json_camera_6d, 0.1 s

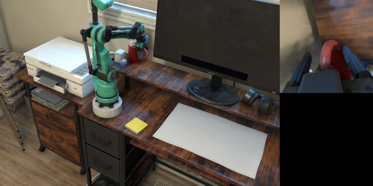R 19 -220 1471, 13 59 80, -48 74 -47, 61. Camera 860, 4 -81 -59
{"arm": {"position": [0.019, -0.220, 1.471], "rotation": [0.865, 0.326, -0.382, -0.485, 0.739, -0.467], "gripper": 0.061}}

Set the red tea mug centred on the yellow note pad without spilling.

{"arm": {"position": [0.019, -0.220, 1.471], "rotation": [0.865, 0.326, -0.382, -0.485, 0.739, -0.467], "gripper": 0.061}}
